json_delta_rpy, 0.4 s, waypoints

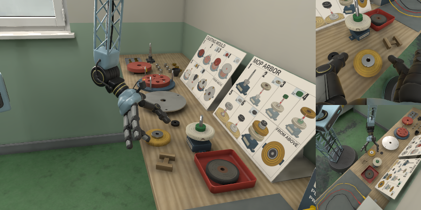R 601 -51 901, 29 -76 -58, -93 -36 0, 117, tips 0 -71 176, 30 124 157, 0 69 178, -30 124 157. Base. Camera 137 -635 1372, 56 69 -45, 78 -62 2

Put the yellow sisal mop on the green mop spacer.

{"arm": {"position": {"x": -1.6, "y": -0.3, "z": -24.9}, "grip": 0.64, "thumb": {"thumb_x": 0.0, "thumb_y": 10.6, "thumb_z": 0.0}, "index": {"index_x": 0.0, "index_y": -4.9, "index_z": 4.0}, "middle": {"middle_x": 0.0, "middle_y": -16.3, "middle_z": 0.5}, "ring": {"ring_x": 0.0, "ring_y": -3.9, "ring_z": 4.1}}, "base": {"forward": 0.1, "left": 0.0, "turn_left": 0.0}}
